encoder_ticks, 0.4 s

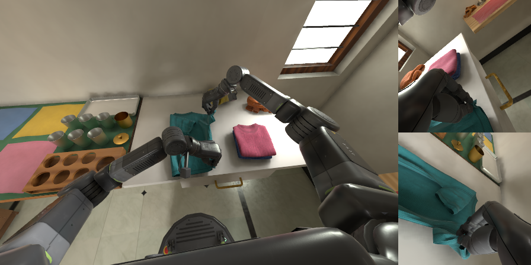R joints 74 30 -65 66 91 -70 -47, 594 -142 919, 5 -5 -100, 27 96 -4, 0, tips 14 42 124, 22 51 126, 3 51 125, -12 47 122, -28 49 109. L joints 48 18 -65 110 61 -63 -13, 334 -108 869, 1 -18 -98, -4 98 -18, 0, tips 15 -39 125, 22 -51 126, 4 -48 126, -12 -47 121, -28 -49 109. Torso joints 292. Base. Head -8 48. Camera 91 -12 1378, 63 -9 -77, -14 -99 1
2889,2394,1314,2802,3085,1247,1508,0,14,42,124,22,51,126,3,51,125,-12,47,122,-28,49,109,2590,2252,1314,3301,2746,1331,1896,0,15,-39,125,22,-51,126,4,-48,126,-12,-47,121,-28,-49,109,292,0,0,2048,1956,2594

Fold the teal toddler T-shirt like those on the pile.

2925,2327,1290,2805,3037,1234,1547,0,22,84,97,18,24,112,5,39,118,-12,47,122,-28,49,109,2558,2299,1343,3322,2798,1391,1832,0,22,-83,98,18,-24,112,5,-35,118,-12,-48,121,-28,-50,109,292,0,0,2048,1956,2594
